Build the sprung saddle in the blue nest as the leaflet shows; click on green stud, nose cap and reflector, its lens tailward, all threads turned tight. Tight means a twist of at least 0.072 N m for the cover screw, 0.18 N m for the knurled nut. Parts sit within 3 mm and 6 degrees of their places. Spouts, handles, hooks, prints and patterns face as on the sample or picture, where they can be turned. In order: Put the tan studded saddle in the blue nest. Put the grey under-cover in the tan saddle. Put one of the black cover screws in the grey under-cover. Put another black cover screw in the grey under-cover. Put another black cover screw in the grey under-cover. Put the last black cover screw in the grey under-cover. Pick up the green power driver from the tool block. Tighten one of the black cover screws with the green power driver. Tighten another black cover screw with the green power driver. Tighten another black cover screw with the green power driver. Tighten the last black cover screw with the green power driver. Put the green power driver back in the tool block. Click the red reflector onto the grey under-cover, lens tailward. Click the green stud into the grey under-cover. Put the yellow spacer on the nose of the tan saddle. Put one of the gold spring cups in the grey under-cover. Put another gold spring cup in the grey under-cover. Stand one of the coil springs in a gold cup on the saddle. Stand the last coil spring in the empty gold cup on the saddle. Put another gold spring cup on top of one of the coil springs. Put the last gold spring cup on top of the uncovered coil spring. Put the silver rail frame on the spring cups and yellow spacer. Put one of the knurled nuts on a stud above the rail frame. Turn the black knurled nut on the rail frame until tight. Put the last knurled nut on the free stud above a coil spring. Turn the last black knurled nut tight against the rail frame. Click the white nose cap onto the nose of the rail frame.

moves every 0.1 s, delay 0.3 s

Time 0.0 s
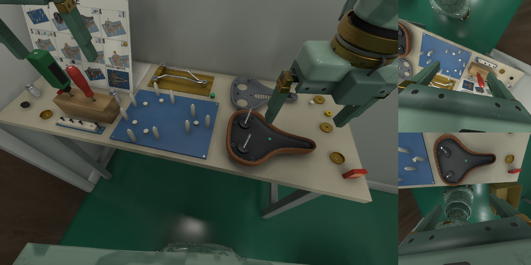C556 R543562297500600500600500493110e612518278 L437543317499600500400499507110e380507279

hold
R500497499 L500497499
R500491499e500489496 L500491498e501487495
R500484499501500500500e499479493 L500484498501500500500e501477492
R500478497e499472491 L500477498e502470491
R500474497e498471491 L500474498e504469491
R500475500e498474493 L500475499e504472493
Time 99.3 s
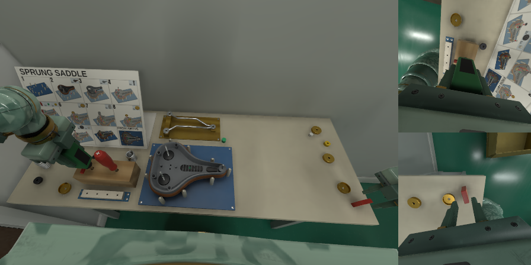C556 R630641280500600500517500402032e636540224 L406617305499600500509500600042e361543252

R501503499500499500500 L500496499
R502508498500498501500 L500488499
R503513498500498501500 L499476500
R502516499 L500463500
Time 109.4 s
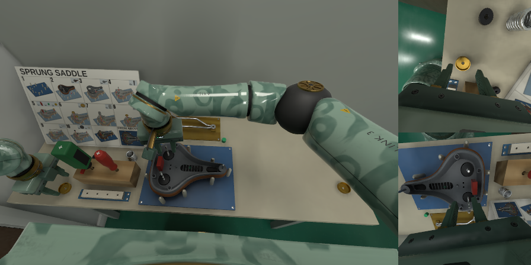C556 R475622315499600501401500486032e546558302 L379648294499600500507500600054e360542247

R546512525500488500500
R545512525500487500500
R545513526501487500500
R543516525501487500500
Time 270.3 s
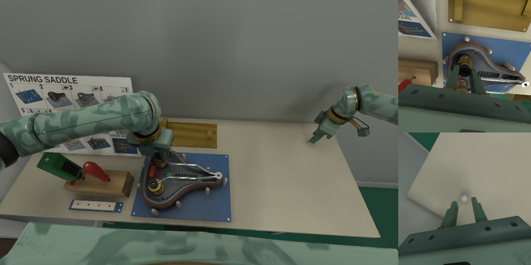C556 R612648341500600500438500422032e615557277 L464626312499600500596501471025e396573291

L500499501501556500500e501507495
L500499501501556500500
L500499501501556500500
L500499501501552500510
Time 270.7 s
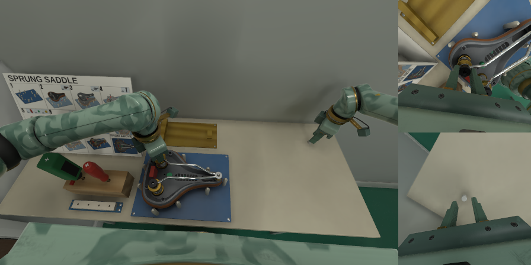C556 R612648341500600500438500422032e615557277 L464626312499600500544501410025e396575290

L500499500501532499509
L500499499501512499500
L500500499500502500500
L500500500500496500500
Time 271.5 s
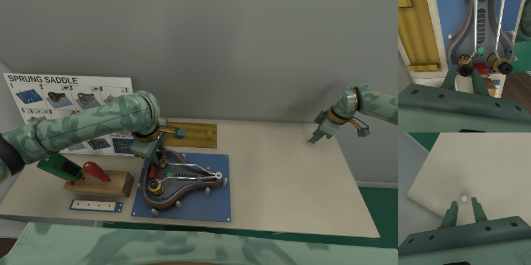C556 R612648341500600500438500422032e615557277 L464626312500600501470501405034e396578288

L500499500500444499500
L500499500500444500500
L500499500499444500500e500497502
L500500499499445500500
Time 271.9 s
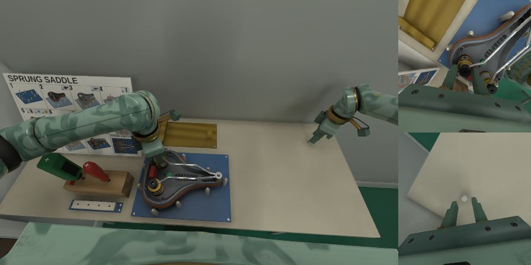C556 R612648341500600500438500422032e615557277 L464626312500600501547501412034e396576289

L500500499500444500500
L500500500500445499500
L500499500499445499500
L500499499499445500500
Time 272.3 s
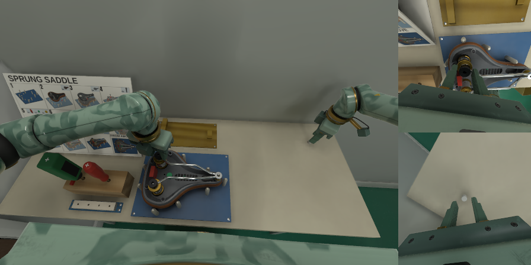C556 R612648341500600500438500422032e615557277 L464626312499600501597501476034e396574290

L500500499499445500500e500498502
L500500499500444500500
L500500499500444500500
L500499500499445499500
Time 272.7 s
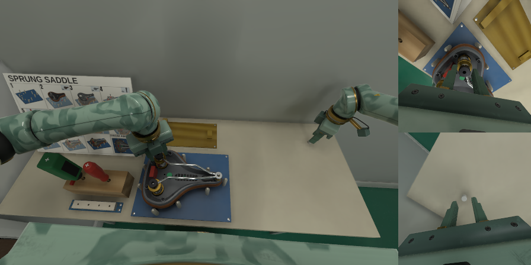C556 R612648341500600500438500422032e615557277 L464626312499600501583500556034e395571292

L500499500499444499500
L500500499499445500500e500498501
L500499500500444500500
L500499500500444500500
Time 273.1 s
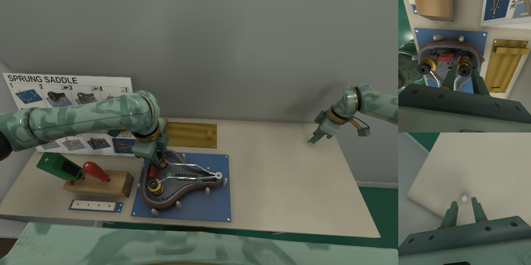C556 R612648341500600500438500422032e615557277 L464626312500600501514499599034e395570292

L500500500499445500500
L500500499499445499500
L500499500500445499500e499498500
L500499499500445500500
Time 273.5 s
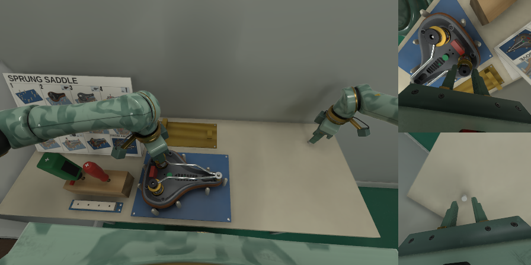C556 R612648341500600500438500422032e615557277 L464626312499600501436498577034e395568293

L500500499499444500500
L500500500499444499500
L500500500500445499500
L500499499500448500500
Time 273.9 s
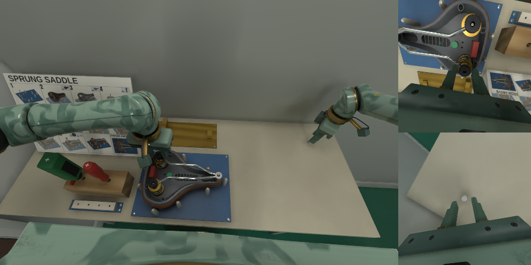C556 R612648341500600500438500422032e615557278 L464626312499600501400499504034e395567294

L500499499500468500500
L500500500500489500500
hold
L500499499500500499484
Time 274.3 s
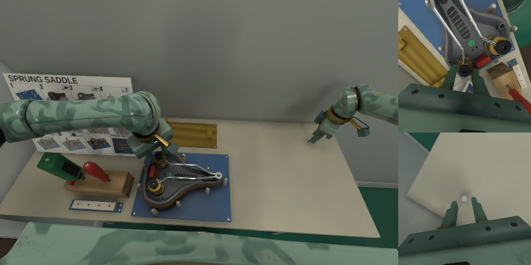C556 R612648341500600500438500422032e615557277 L464626312499600501425500434034e395564295

L500499499
L500500500500500500500
hold
hold
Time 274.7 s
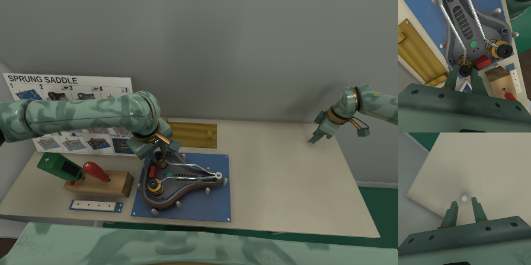C556 R612648341500600500438500422032e615557277 L464626312500600501428501430026e394564295

hold
L499499500500523500490e500505498
L499499500500547500500
L500499500501555501500
L500499500501555500500
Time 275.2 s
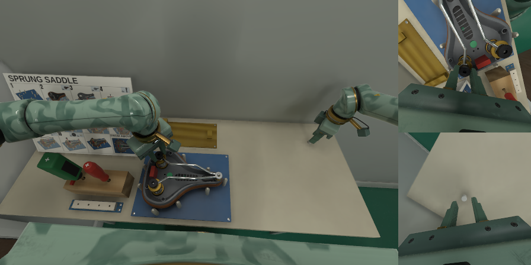C556 R612648341500600500438500422032e615557278 L464626312500600501425500434026e394564295

L500499500501556500500
L500499500501555500500
L500499500501556500500
L500499500501556500500e501506496
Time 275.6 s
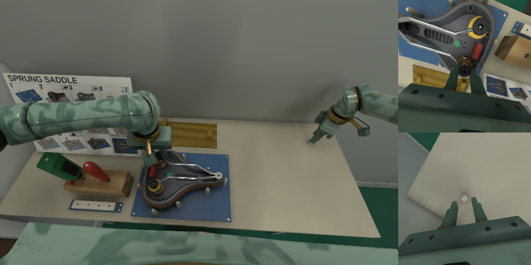C556 R612648341500600500438500422032e615557277 L464626312499600501400499509025e395566294

L500499500501555500500
L500499500501555500500
L500499500501556501500
L500499500501556501500
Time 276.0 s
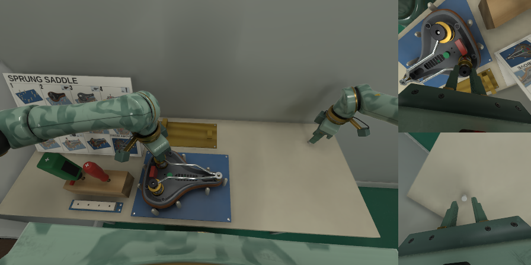C556 R612648341500600500438500422032e615557277 L464626312500600501440499580025e395568293

L500499500501556500500e500506497
L500499500501555500500
L500499500501556500500
L500499500501556500500
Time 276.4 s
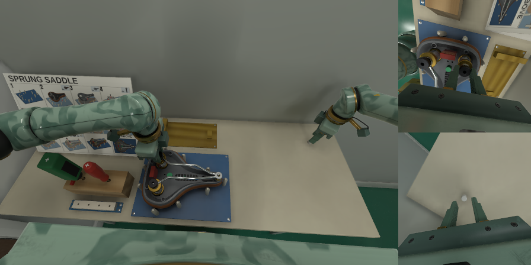C556 R612648341500600500438500422032e615557278 L464626312499600500519500598025e395569293

L500499500501556500500
L500499500501555500500e500507496
L500499500501555500500
L500499500501556499500
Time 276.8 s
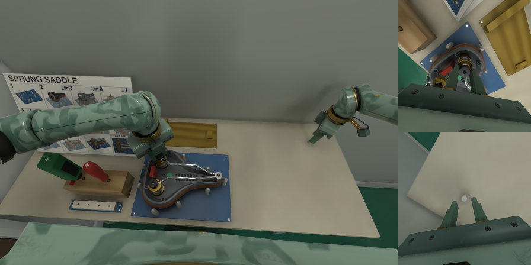C556 R612648341500600500438500422032e615557277 L464626312499600500586501552025e395571292

L500499500501557499500
L500499500501556500500
L499499500501556500500
L499499500501556500500e501507496
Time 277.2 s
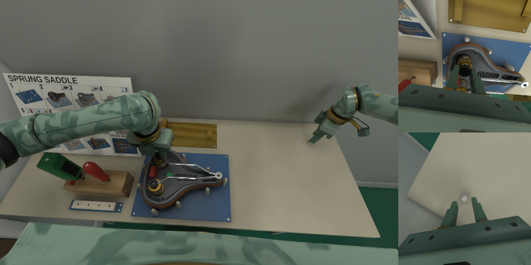C556 R612648341500600500438500422032e615557277 L464626312499600501596501472025e396574291

L499499500501555500500
L499499500501555501500
L499499500501556501500
L499499500501552501510e502505496
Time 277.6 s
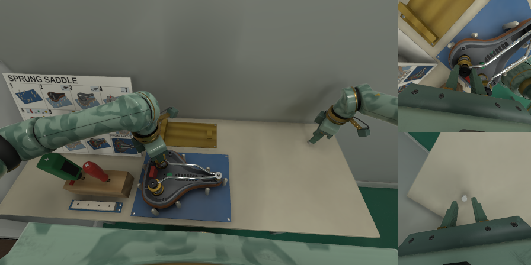C556 R612648341500600500438500422032e615557277 L464626312500600501543501410025e396575289

L499499500501533500509
L500500499500508500500
L500500500500478500500
L500499500499456500500
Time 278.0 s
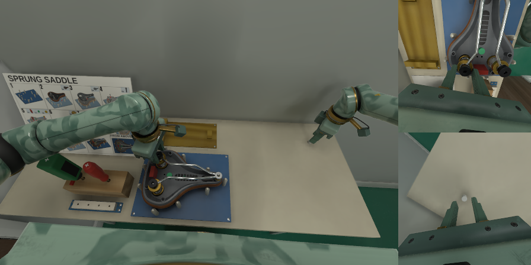C556 R612648341500600500438500422032e615557277 L464626312499600501468501405035e396578288

L500499500499446500500
L500500499500444500500e499497502
L500500499500444499500
L500500499500445499500
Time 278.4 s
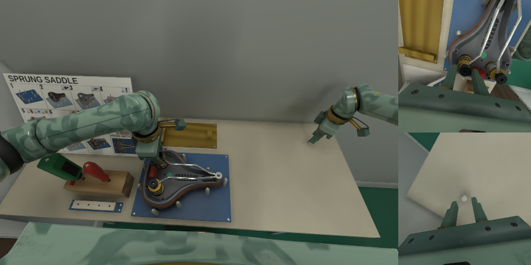C556 R612648341500600500438500422032e615557277 L464626312499600501507501400034e396577288

L500499500499445500500
L500499500499444500500
L500500499499445499500e499497502
L500500499500445499500
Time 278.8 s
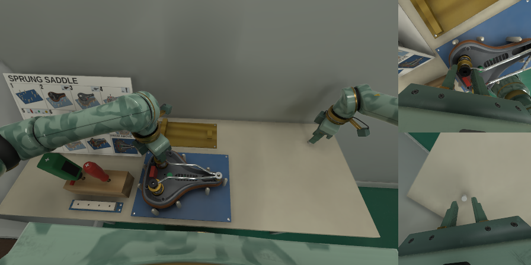C556 R612648341500600500438500422032e615557278 L464626312499600501579501439034e396575289

L500499500500444500500
L500499500499444500500
L500500499499444500500e500497501
L500500499499444500500
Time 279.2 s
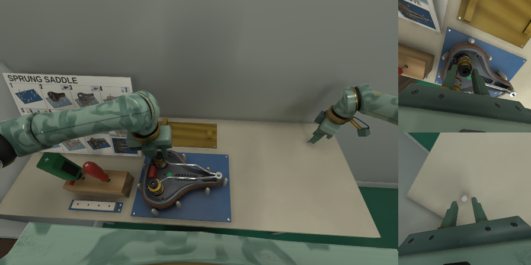C556 R612648341500600500438500422032e615557277 L464626312500600501599500517034e395573291

L500500499499444499500
L500499500500444499500
L500499500500444500500
L500499500499444500500e500498502
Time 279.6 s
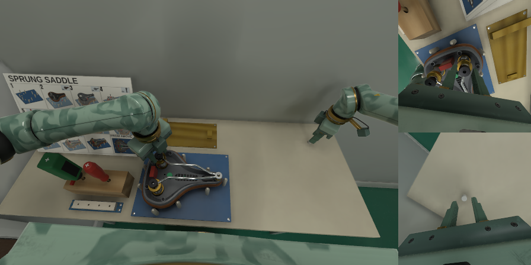C556 R612648341500600500438500422032e615557278 L464626312499600501554500584034e395571292

L500500499499444500500
L500500499499445500500
L500499500500445499500
L500499500500444499500
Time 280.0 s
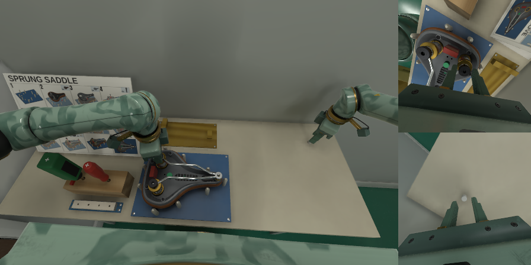C556 R612648341500600500438500422032e615557277 L464626312499600501473499596034e395569293

L500499500499445500500
L500500499499444500500e500498501
L500500499499444499500
L500500500500444499500
